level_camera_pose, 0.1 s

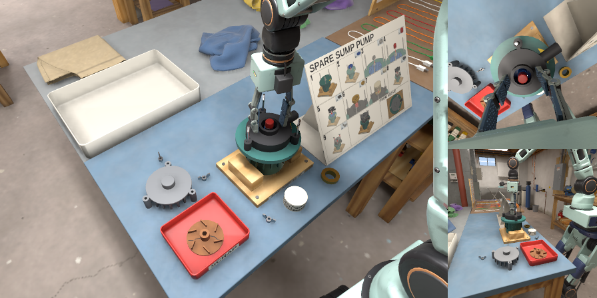R 98 538 544, -1 100 1, 96 0 28, 63. Base. Camera 724, -2 76 65, 100 3 0
R524634386499600501596500528063 B500500500

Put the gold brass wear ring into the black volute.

R525629386
